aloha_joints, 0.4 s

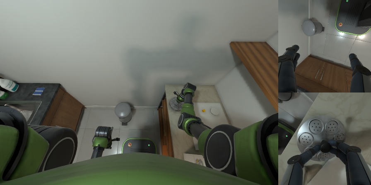R joints 21 21 58 11 -105 26, 523 -385 900, 13 -16 -98, 68 -71 20, 19, tips 0 -18 144, 12 19 146, -12 18 146. L joints -3 -44 125 0 -105 9, 172 231 953, 28 9 -96, -96 -6 -28, 126, tips 0 75 145, 12 -74 147, -12 -74 147. Torso joints 833. Base. Camera 98 1 1821, 50 1 -87, 3 -100 0
[-0.052, -0.769, 2.178, -0.007, -1.826, 0.154, 1.00, 0.000, 0.075, 0.145, 0.012, -0.074, 0.147, -0.012, -0.074, 0.147, 0.369, 0.359, 1.016, 0.197, -1.830, 0.452, 0.15, 0.000, -0.018, 0.144, 0.012, 0.019, 0.146, -0.012, 0.018, 0.146, 0.833, 0.000, 0.000, 0.000]

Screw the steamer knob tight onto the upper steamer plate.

[-0.054, -0.768, 2.178, -0.006, -1.827, 0.156, 1.00, 0.000, 0.075, 0.145, 0.012, -0.074, 0.147, -0.012, -0.074, 0.147, 0.402, 0.306, 1.090, 0.502, -1.466, 1.415, 0.04, 0.000, 0.006, 0.133, 0.012, 0.000, 0.138, -0.012, -0.002, 0.138, 0.832, 0.000, 0.000, 0.000]
